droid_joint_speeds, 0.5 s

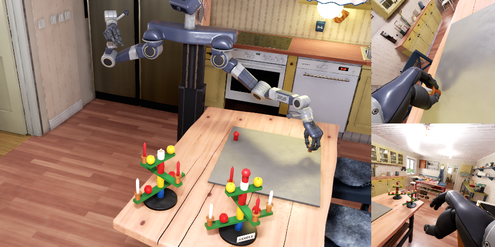R joints 89 75 -19 112 112 -91 32, 338 -301 473, 35 57 -74, 91 0 42, 46, tips 15 16 125, 23 77 126, 6 78 126, -10 40 66, -21 39 59. L joints 85 60 -48 50 41 -58 -9, 368 765 62, -4 7 -100, -72 -69 -2, 10, tips 15 -35 124, 24 -58 125, 6 -62 126, -9 -41 58, -21 -41 52. Torso joints 693. Base. Camera 2195 584 1063, -86 -23 -46, -28 96 4

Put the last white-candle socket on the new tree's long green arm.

[0.00, 0.00, 0.01, 0.00, 0.01, 0.00, 0.00, 0.52, 0.000, 0.000, 0.000, 0.000, 0.000, 0.000, 0.000, 0.000, 0.000, 0.000, 0.000, 0.000, 0.000, 0.000, 0.000, -0.12, -0.08, -0.10, 0.30, 0.27, -0.13, -0.39, 1.00, -0.002, 0.006, 0.004, 0.001, -0.003, 0.002, 0.000, 0.000, 0.000, -0.001, -0.002, -0.002, 0.000, 0.000, 0.000, -0.001, 0.000, 0.000, 0.000]
